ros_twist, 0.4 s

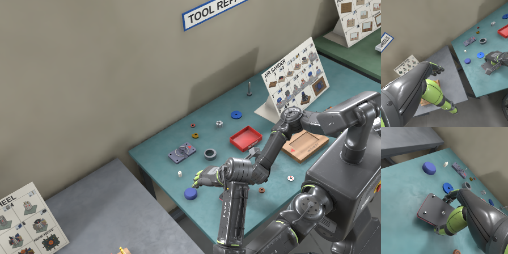R 416 111 894, 2 -1 -100, 100 0 2, 70, tips 15 4 124, 24 88 126, 7 89 125, -10 41 57, -21 41 52. L 291 342 1248, 0 0 -100, -100 0 0, 96, tips 15 12 123, 21 -106 124, 4 -106 125, -13 -107 122, -28 -104 102. Base. Camera -247 878 2266, 55 -47 -69, -72 -69 -10

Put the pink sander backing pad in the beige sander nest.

right_twist: {linear: {x: -0.018, y: -0.114, z: 0.119}, angular: {x: 0.01, y: 0.00, z: -0.94}}
right_gripper: {position: 0.055}
right_thumb: {thumb_x: 0.002, thumb_y: 0.000, thumb_z: 0.002}
right_index: {index_x: 0.000, index_y: 0.000, index_z: 0.000}
right_middle: {middle_x: -0.002, middle_y: -0.003, middle_z: 0.000}
right_ring: {ring_x: 0.001, ring_y: 0.004, ring_z: -0.003}
right_little: {little_x: 0.000, little_y: 0.000, little_z: 0.000}
left_twist: {linear: {x: 0.000, y: 0.000, z: 0.000}, angular: {x: 0.00, y: 0.00, z: 0.00}}
left_gripper: {position: 0.096}
left_thumb: {thumb_x: 0.000, thumb_y: 0.000, thumb_z: 0.000}
left_index: {index_x: 0.000, index_y: 0.000, index_z: 0.000}
left_middle: {middle_x: 0.000, middle_y: 0.000, middle_z: 0.000}
left_ring: {ring_x: 0.000, ring_y: 0.000, ring_z: 0.000}
left_little: {little_x: 0.000, little_y: 0.000, little_z: 0.000}
cmd_vel: {linear: {x: 0.000, y: 0.000}, angular: {z: 0.000}}
